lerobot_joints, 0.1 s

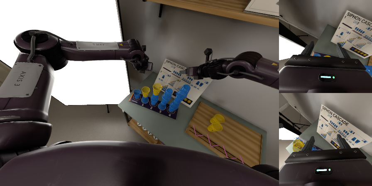R joints 115 68 -122 113 -38 -16 -64, 602 -260 1148, 69 17 -70, 23 -97 -2, 77. L joints 99 20 -107 89 -52 -28 -35, 650 12 1118, 67 -12 -73, -18 -98 1, 78. Torso joints 863. Base. Camera 128 5 1563, 56 5 -83, 9 -100 0
{"right_j1.pos": 115.0, "right_j2.pos": 67.9, "right_j3.pos": -121.9, "right_j4.pos": 112.7, "right_j5.pos": -37.8, "right_j6.pos": -16.1, "right_j7.pos": -64.3, "right_grip.pos": 70, "left_j1.pos": 99.3, "left_j2.pos": 20.1, "left_j3.pos": -107.1, "left_j4.pos": 89.1, "left_j5.pos": -52.2, "left_j6.pos": -27.5, "left_j7.pos": -35.3, "left_grip.pos": 71, "t1.pos": 863.3, "forward.pos": 0.0, "left.pos": 0.0, "turn_left.pos": 0.0}

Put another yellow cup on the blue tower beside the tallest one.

{"right_j1.pos": 115.1, "right_j2.pos": 68.3, "right_j3.pos": -122.0, "right_j4.pos": 112.8, "right_j5.pos": -37.8, "right_j6.pos": -16.1, "right_j7.pos": -64.5, "right_grip.pos": 70, "left_j1.pos": 99.3, "left_j2.pos": 19.9, "left_j3.pos": -107.1, "left_j4.pos": 89.1, "left_j5.pos": -52.5, "left_j6.pos": -27.6, "left_j7.pos": -35.1, "left_grip.pos": 71, "t1.pos": 863.3, "forward.pos": -1.0, "left.pos": -3.0, "turn_left.pos": -2.4}
